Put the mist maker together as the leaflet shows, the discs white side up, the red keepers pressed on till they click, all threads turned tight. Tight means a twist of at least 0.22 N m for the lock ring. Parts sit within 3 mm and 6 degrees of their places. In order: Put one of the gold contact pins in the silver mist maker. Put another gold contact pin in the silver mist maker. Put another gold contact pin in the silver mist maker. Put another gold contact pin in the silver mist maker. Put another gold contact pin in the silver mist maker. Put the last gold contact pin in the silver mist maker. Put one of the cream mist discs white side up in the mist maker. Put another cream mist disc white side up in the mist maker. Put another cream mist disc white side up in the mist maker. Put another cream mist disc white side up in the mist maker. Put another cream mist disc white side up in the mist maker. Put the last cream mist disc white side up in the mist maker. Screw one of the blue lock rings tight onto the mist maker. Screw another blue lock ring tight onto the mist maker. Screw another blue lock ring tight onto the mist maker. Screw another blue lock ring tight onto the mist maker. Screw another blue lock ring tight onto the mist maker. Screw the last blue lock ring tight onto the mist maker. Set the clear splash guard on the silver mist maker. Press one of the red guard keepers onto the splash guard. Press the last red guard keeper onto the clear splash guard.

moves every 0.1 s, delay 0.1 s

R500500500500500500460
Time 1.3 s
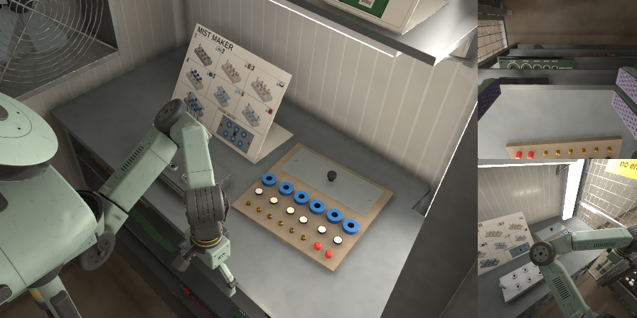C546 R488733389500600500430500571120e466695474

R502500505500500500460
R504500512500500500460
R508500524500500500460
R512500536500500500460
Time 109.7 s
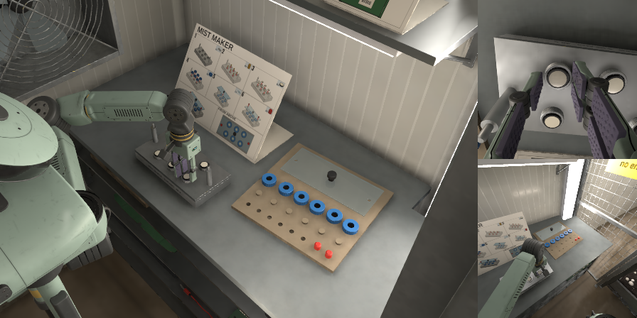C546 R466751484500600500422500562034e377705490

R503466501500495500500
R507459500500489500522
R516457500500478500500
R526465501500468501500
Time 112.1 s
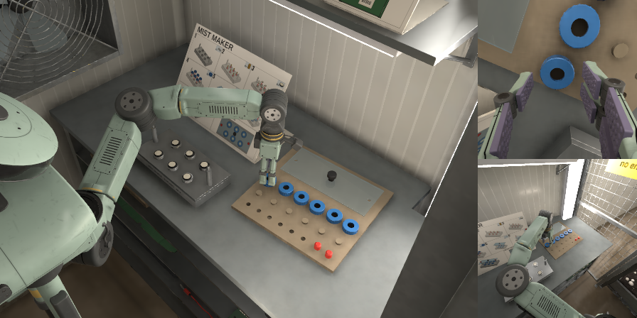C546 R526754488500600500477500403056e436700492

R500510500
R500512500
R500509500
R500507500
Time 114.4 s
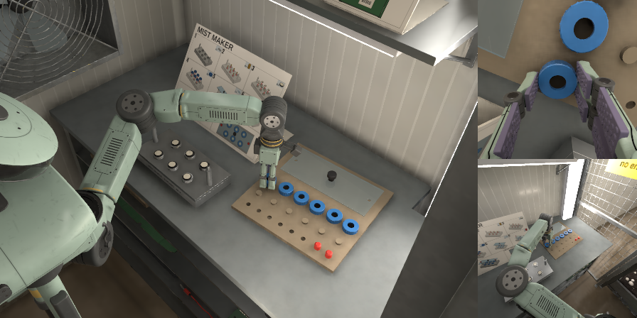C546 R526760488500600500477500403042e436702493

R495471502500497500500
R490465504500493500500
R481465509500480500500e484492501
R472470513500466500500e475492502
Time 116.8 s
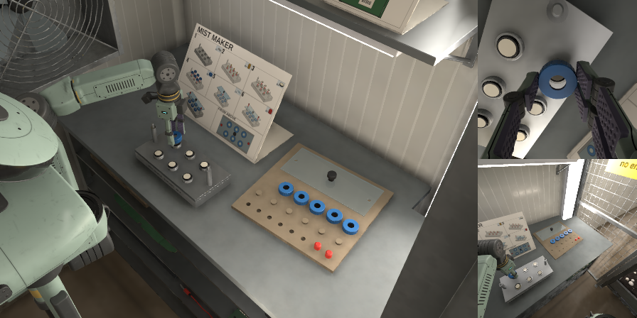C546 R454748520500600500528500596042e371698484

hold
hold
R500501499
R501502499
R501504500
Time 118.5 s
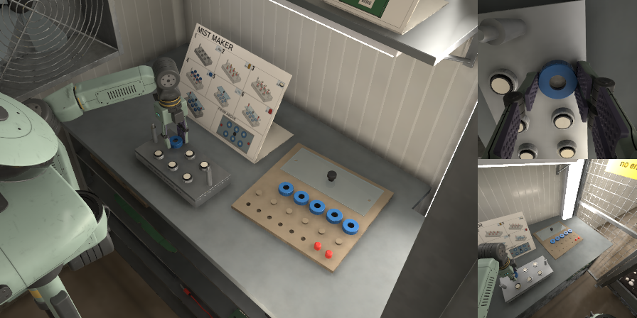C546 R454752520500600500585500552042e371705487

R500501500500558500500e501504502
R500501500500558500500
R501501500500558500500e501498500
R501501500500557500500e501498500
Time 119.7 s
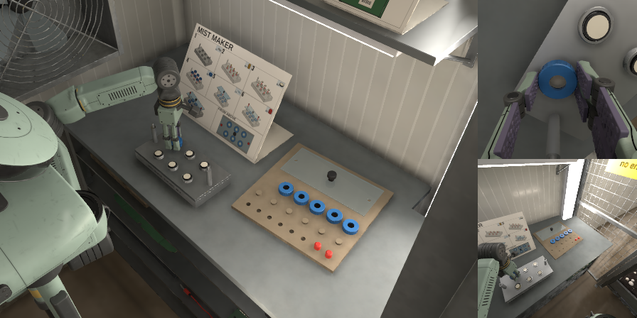C546 R454752520500600500470500405042e371708488

R500500499500557500500
R500500499500558500500e499499499
R500500499500558500500e500497499
R500500499500557500500
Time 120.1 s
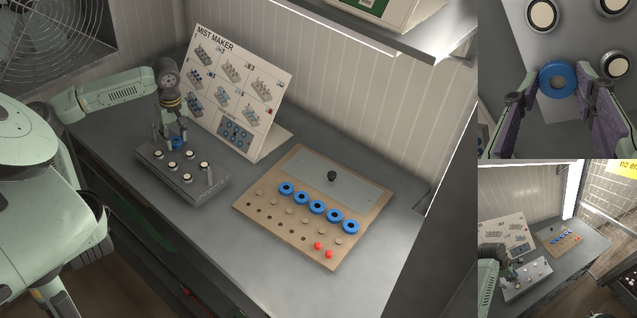C546 R454752520500600500410500457042e371709488

R500500499500557500500e500502501
R500500499499557500500e500497499
R500500499500555500500
R500500499500547500500
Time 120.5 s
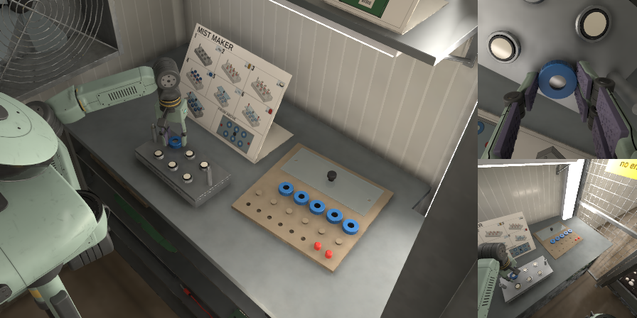C546 R454752520500600500406500534042e371708488

R500500499500534500510
R500500499499512500508
R500501500500490500500
R500501501500467500500
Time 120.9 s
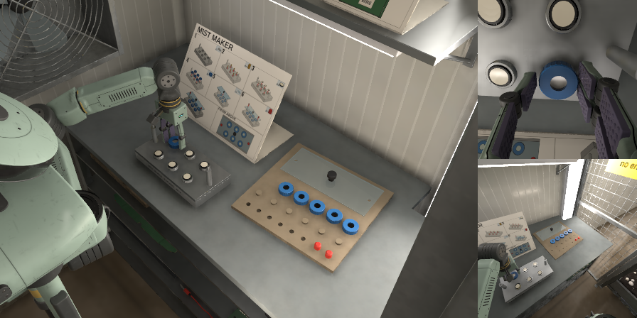C546 R454752520500600500424500565050e371711489

R500501500500452500500
R499500500500444500500
R500499500500442500500
R500499500500442500500e499480492
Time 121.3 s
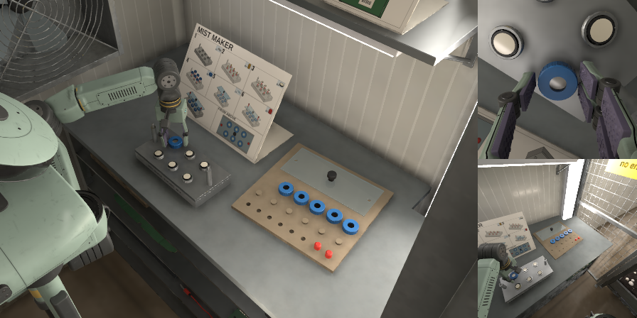C546 R454752520500600500400500504050e371707488

R500500500500442500500
R500500500500442500500
R500500500500443500500e500497499
R500500500500442500500
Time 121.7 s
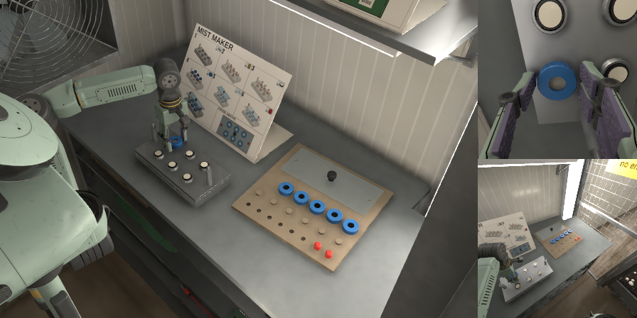C546 R454752520500600500429500429050e371699485

R500500500500443500500e499504501
R500499500501443500500
R500500500500443500500e499503501
R500500500500442500500e499501500
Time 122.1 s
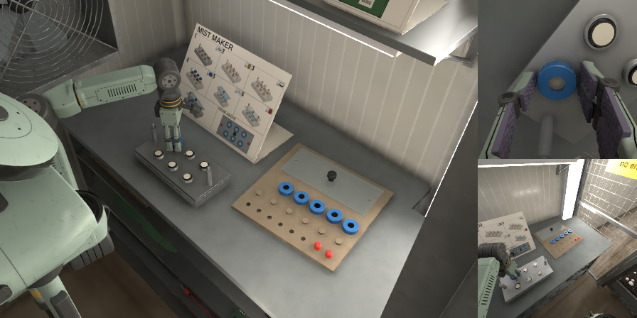C546 R454752520500600500502500400050e371699485

R500501500500442500500e499506502
R500500500500442500500e499502500
R500499500500442500500e499499499
R500500500500442500500e499501500
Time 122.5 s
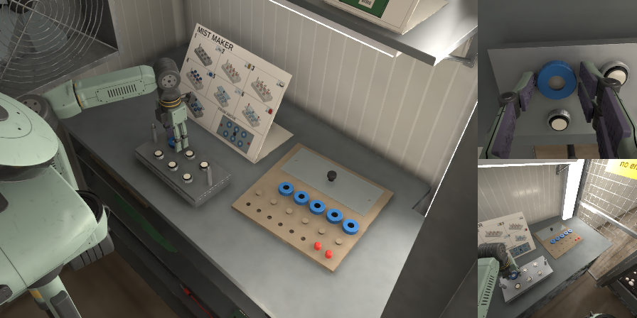C546 R454752520500600500574500433050e371700485

R500500500500442500500
R500500500500442500500e500502501
R500500500500441500500e500499500
R500501500500443500500e499503501
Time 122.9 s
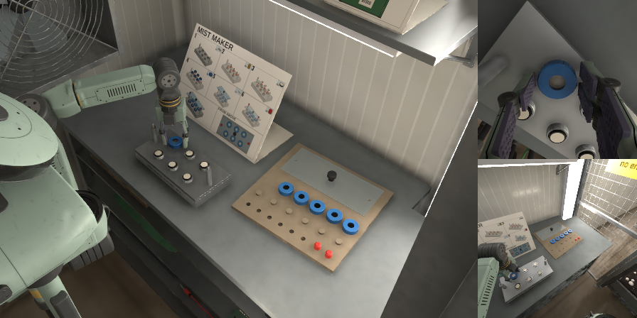C546 R454752520500600500600500508050e371699485

R500500500500442501500e500499500
R500500500500443500500e501498499
R500500500500444500500e500501500
R499500500500453500500
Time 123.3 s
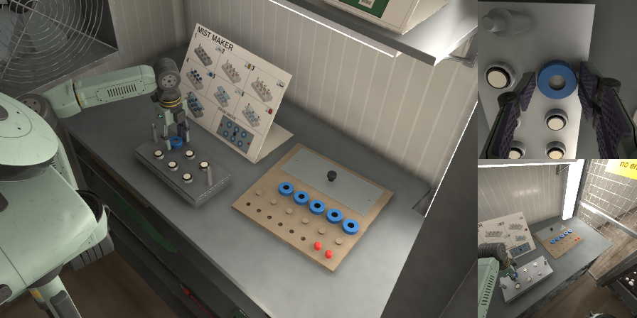C546 R454752520500600500563500578050e371699485

R500500500500465500500e500496499
R500500500500480500500
hold
hold
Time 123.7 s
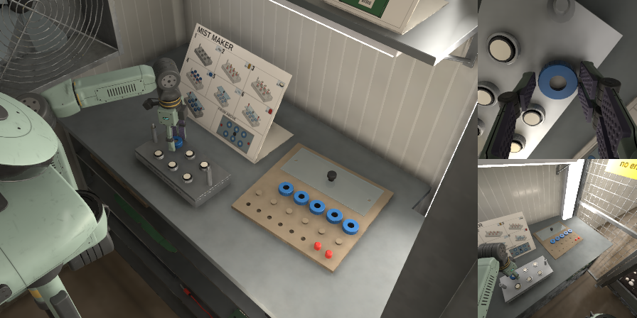C546 R454752520500600500525500597050e371698484

hold
R500500500500512500488
R500500500500525500500
R500500500500540500500
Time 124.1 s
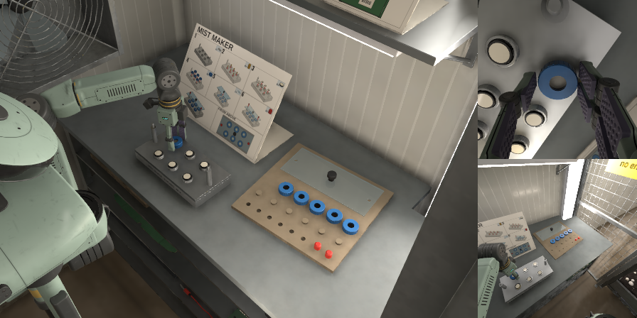C546 R454752520500600500535500594046e371699485

R500500500500550500500
R500500500500555500500
R500500500500556500494e501519507
R500499500500557500500
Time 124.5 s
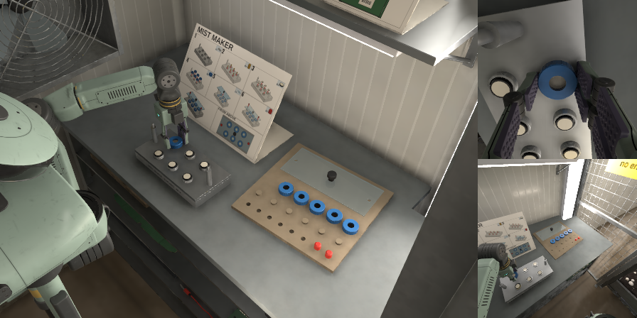C546 R454752520500600500587500550042e371704487

R500499500500558500500e501508503
R500499500500557500500e500499500
R500499500500556500500
R500499500500557500500e500497499
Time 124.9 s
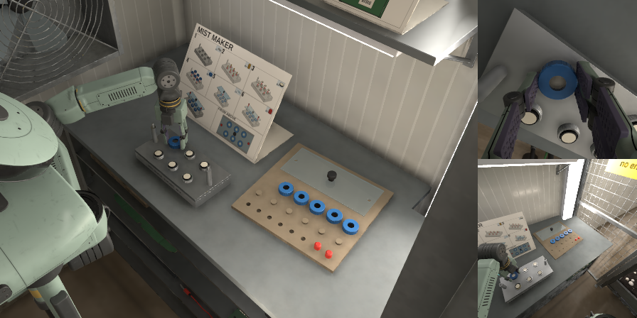C546 R454752520500600500596500471042e371708488

R501499500500557500500
R501499500500558500500e500503501
R501499499500558500500e501498500
R501499499500557500500
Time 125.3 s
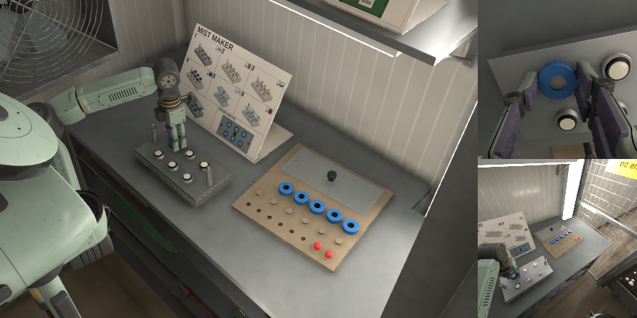C546 R454752520500600500546500411042e371710489

R501499499500557500500e500500500
R500499499500558500500e500497499
R500499499500557500500
R501499499500556500500e500497499
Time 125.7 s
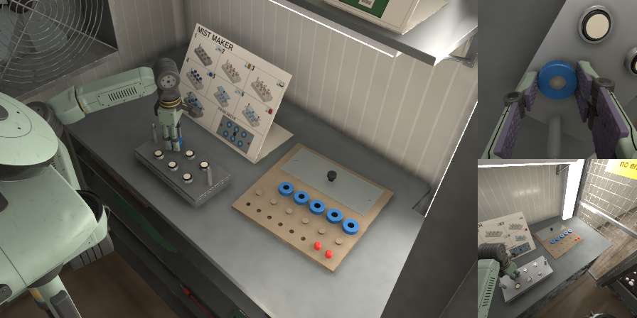C546 R454752520500600500468500405042e371709488

R501499499500557500500e500494498
R500499499500557500500
R500499499500556500500e501502501
R500499499500556500500e501499500
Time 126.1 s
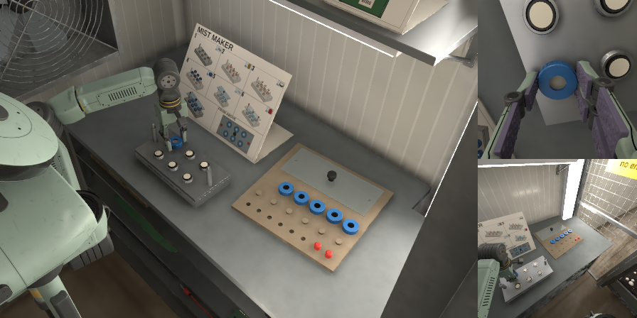C546 R454752520500600500410500457042e371709488

R500499499500557500500
R500499499500558500500e500497499
R500499499500556500500
R500499499500547500500e501501501
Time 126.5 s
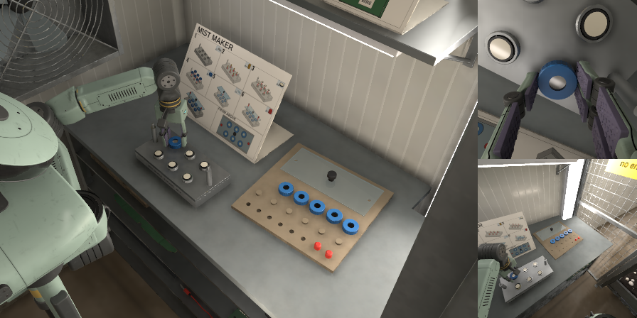C546 R454752520500600500406500534042e371709488

R500499499500533500510
R500499499500511500508
R500500500500490500500
R500501500500467501500
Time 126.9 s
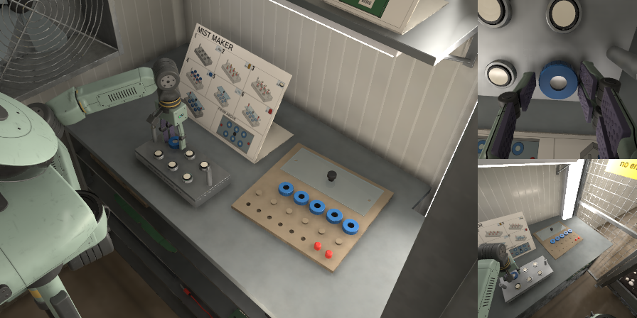C546 R454752520500600500424500564050e371710489

R499501500500451500500
R500500500500444500500
R499500501500443500500
R501500500500443500500e501480493
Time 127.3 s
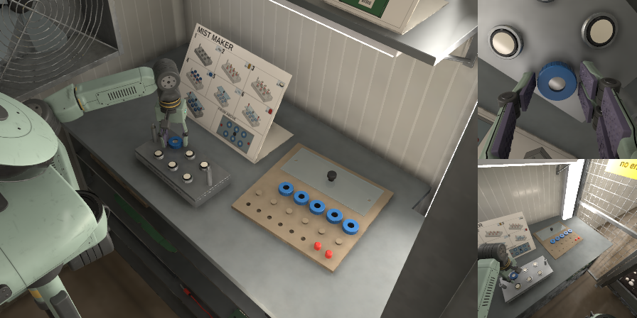C546 R454752520500600500400500503050e371706487

R500500500500443500500
R500499500500443500500e500496498
R500500500500442499500
R500500500500443499500e499505501
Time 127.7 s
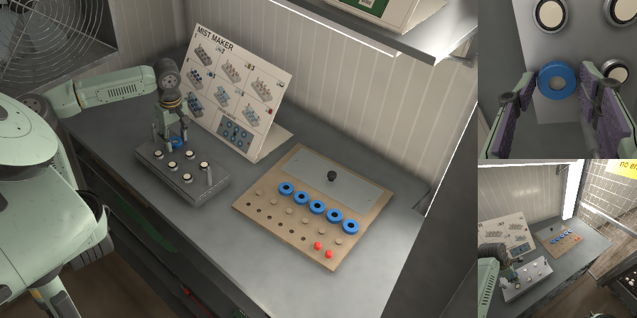C546 R454752520500600500429500429050e371700485

R499499500500442500500
R500500500500443500500e500502501
R500500500500442500500e500501501
R500501500500442500500e500500500
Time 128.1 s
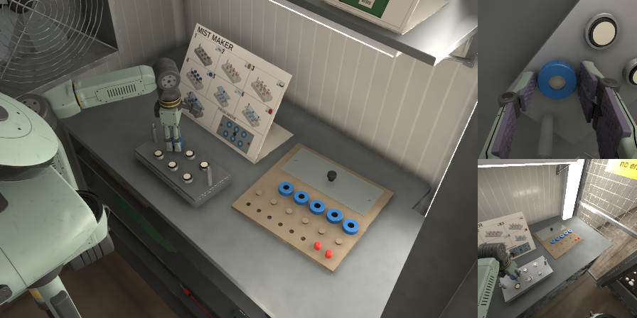C546 R454752520500600500503500400050e371699485

R500500500500442500500e500500500
R500500500500442500500
R500500500500442500500e500502501
R499500500500443500500e499501500
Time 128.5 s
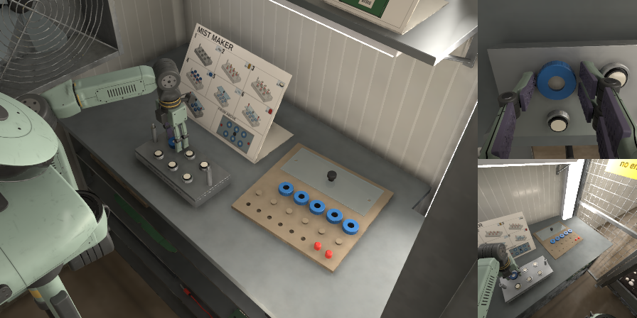C546 R454752520500600500575500434050e371699485

R500500500500443500500e500503501
R500500500500443500500e501499500
R501500500500442500500e501498500
R500500500500443500500e500501501
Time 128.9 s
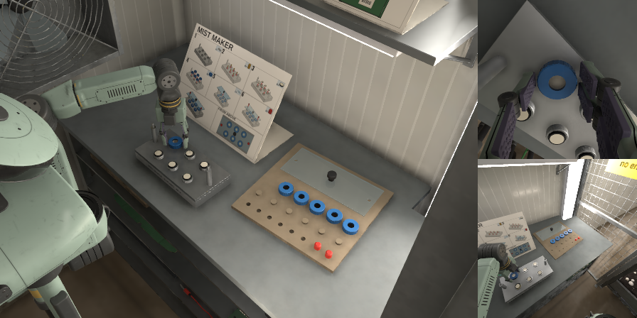C546 R454752520500600500600500509050e371700485

R500500500500443500500
R500500500500443500500e500502501
R500499500500444500500e500500500
R500500500500452500500
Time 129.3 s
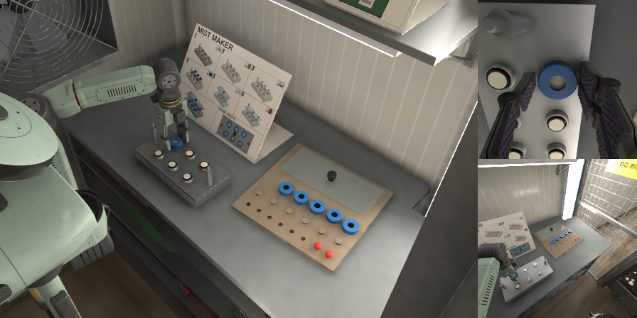C546 R454752520500600500562500578050e371699485

R500500500500466500500
R500500500500481500500
hold
hold
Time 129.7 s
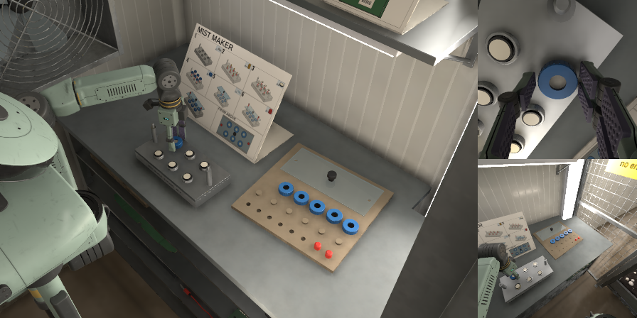C546 R454752520500600500524500597050e371697484

hold
R500500499500512500488
R500500500500525500500
R500500500500540500500
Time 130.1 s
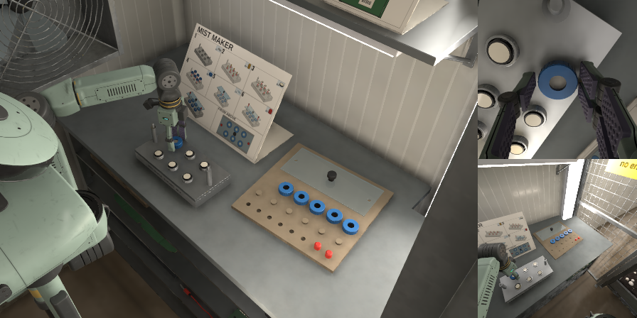C546 R454752520500600500534500594050e371697484

R500500500500550500500
R500500500500555500500e500521508
R500500500500556500500
R500500500500558500500
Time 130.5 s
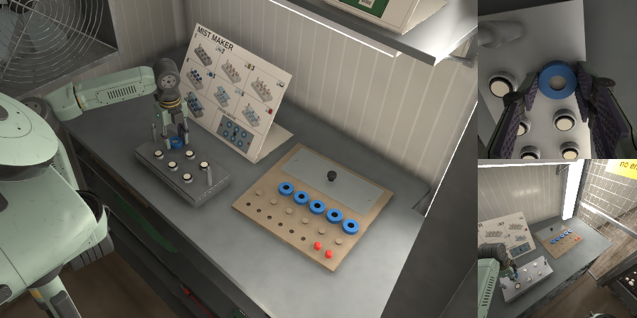C546 R454752520500600500586500550043e371703486

R500500500500558500500
R501500500500556500494e502502502
R500500500500556500500
R500500500500556500500
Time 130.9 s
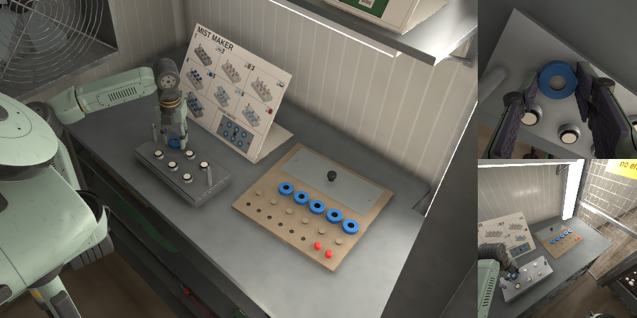C546 R454752520500600500596500473042e371709488

R500500500500558500500e501498500
R501500499500557500500
R501500499500557500500e501498500
R501500499500557500500e501496499
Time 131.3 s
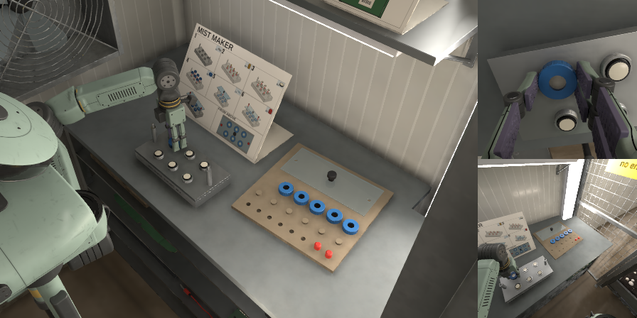C546 R454752520500600500547500412042e371709488

R500500499500557500500
R500500499500557500500e501503501
R500500499500558500500e501498500
R501500499500557500500
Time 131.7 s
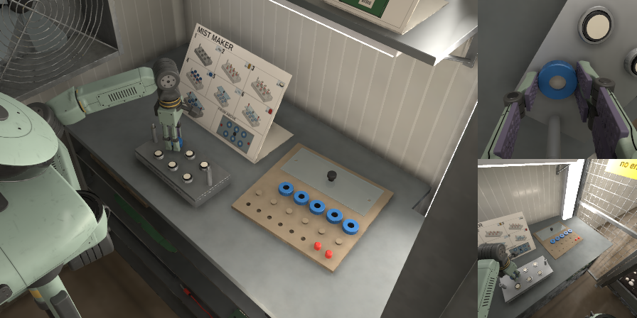C546 R454752520500600500469500405042e371710489

R500500499500557500500e499498499
R500500499500557500500e501496499
R500500499500557500500
R500500499500558500500e500498499
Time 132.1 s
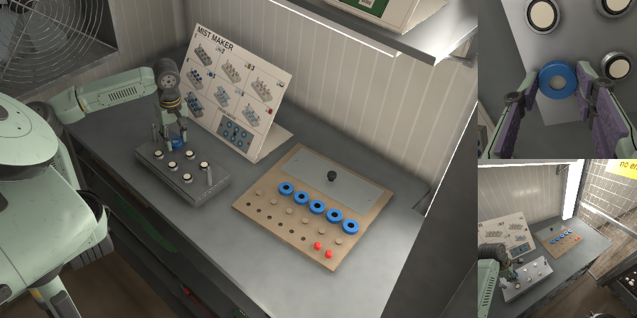C546 R454753520500600500410500456042e371708488

R500499499500556500500e500497499
R500499499500556500500
R500499499500555500500e500499500
R500499499500547500500e499495498
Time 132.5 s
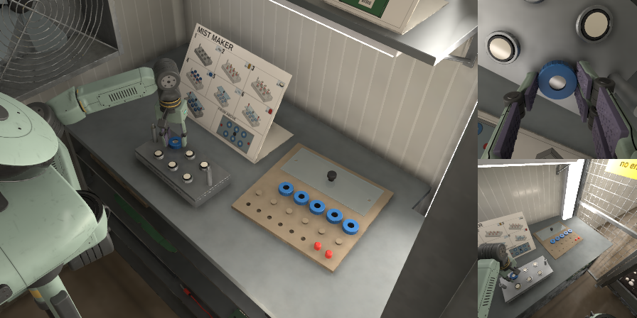C546 R454753520500600500406500533042e371709489

R500499499500533500510
R500500499500511500508
R500501500500490500500
R500501500500467500500
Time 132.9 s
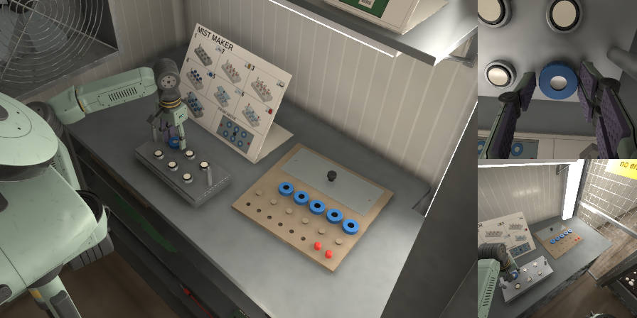C546 R454753520500600500423500564051e371709488

R500500500500451500500
R499500500500443500500
R500500500500443500500e500480492
R500500501500442500500
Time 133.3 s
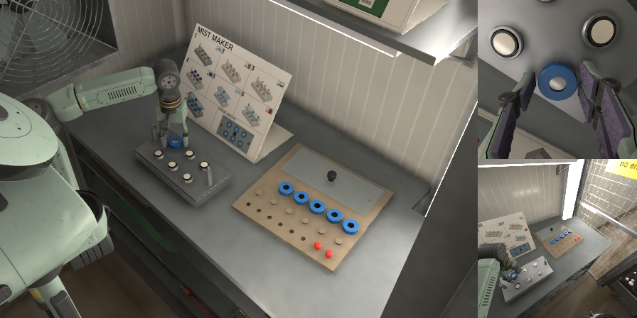C546 R454753520500600500400500501050e371704487

R500499500500443500500e499494497
R500500500500441500500
R500501500500441500500e499503501
R500500500500442500500e499501500
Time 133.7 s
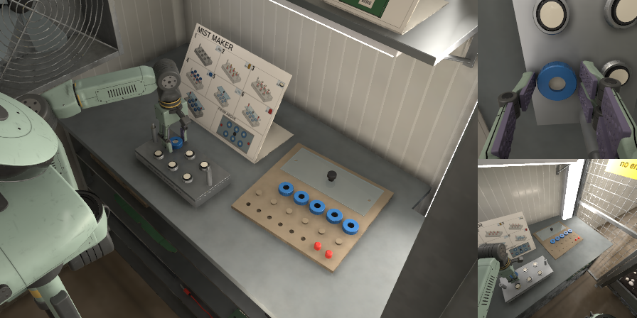C546 R454753520500600500430500429050e371699485

R500500500500441500500e499505502
R500499500500443500500e500500500
R500500500500443500500e499499499
R500500500500441500500e499502500
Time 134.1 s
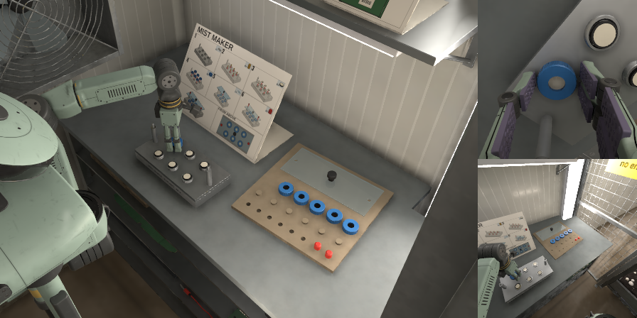C546 R454753520500600500504500400050e371700485

R500500500500442500500
R500500500500443500500e500502501
R500500500500442500500e500500500
R500500500500442500500e500503501
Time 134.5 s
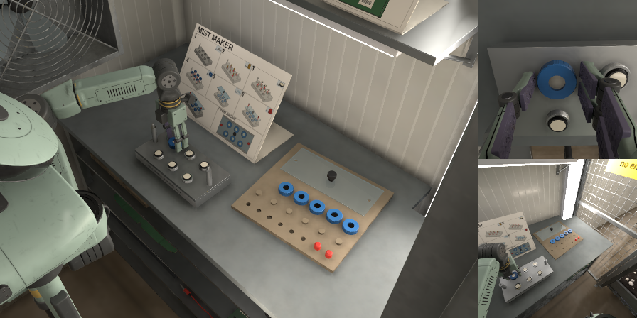C546 R454753520500600500576500435050e371700485

R500500500500443501500e500500500
R500500500500441500500e500498499
R500500500500442500500e500500500
R499500500500442500500e500497499
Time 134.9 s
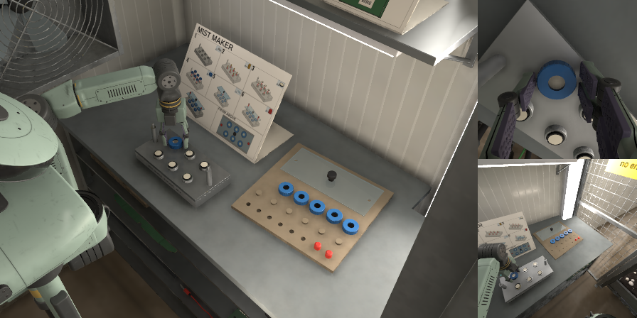C546 R454753520500600500599500512050e371700485

R500500500500445500500e500503502
R500500500500454500500e500502501
R500500500500465500500
R500500500500481500500
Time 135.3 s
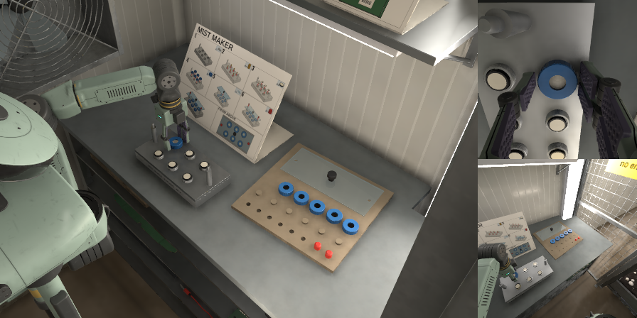C546 R454753520500600500567500574050e371700485

R500500500500493500500
hold
R500500500
R500500500500502500486
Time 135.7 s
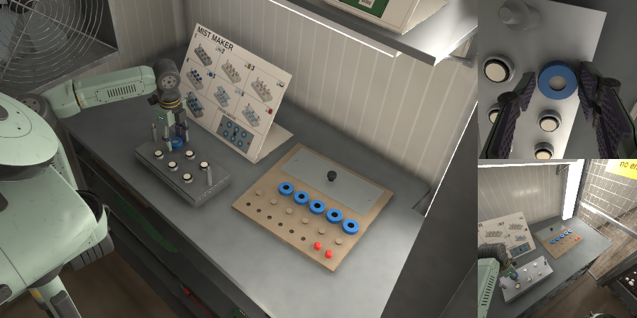C546 R454753520500600500559500581050e371699485

R500500500500512500500
R500500500500524500500
R500500500500538500500
R500500500500548500500
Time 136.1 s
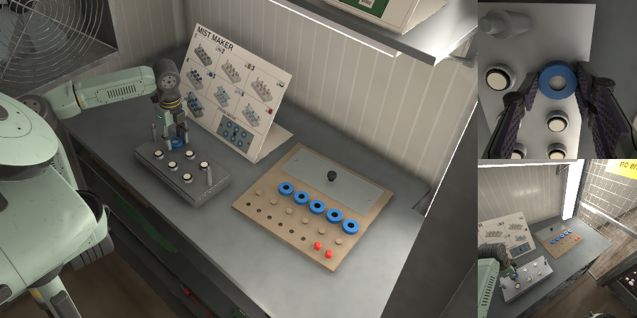C546 R454753520500600500575500566043e371700485

R500500500500553500500e501519508
R500500500500553500493
R501500500500553500500
R501500500500553500504e501505502
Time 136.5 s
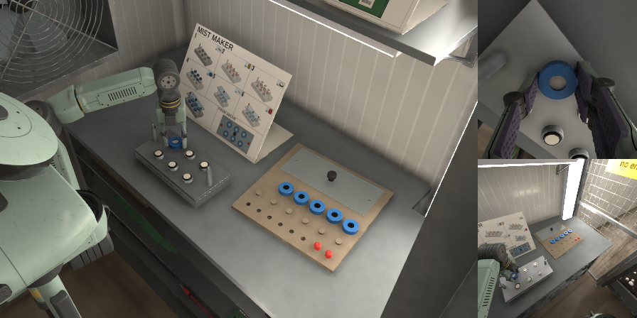C546 R454753520500600500600500498042e371707488

R501499500500554500500e501499500
R500499500500554500500
R501499500500554500500e500500500
R501499499500554500500e500496499
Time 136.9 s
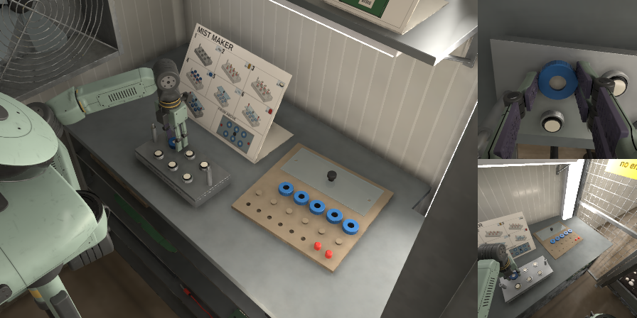C546 R454753520500600500572500430042e371709489

R501499499500554500500
R501499499500554500500e500500500
R501499499500553500500e501496499
R501499499500554500500
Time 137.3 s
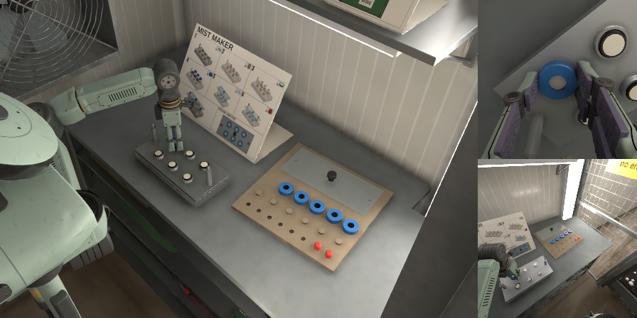C546 R454753520500600500503500400042e371710489

R500499499500553500500e500500500
R500499499500553500500e500496499
R500499499500545500500
R500499499500535500500
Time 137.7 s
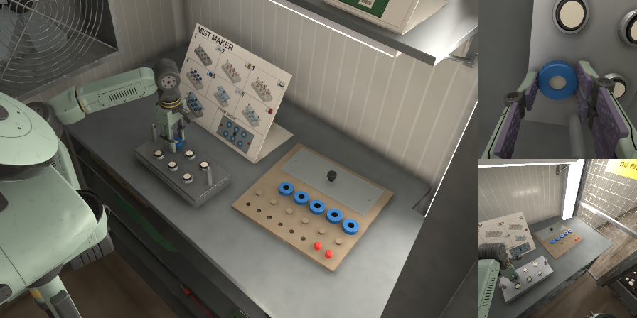C546 R454753520500600500435500424042e371709488

R500499499500525500500
R500499499500518500500
R500499499500515500500e499493497
R500499499500515500500e499486495
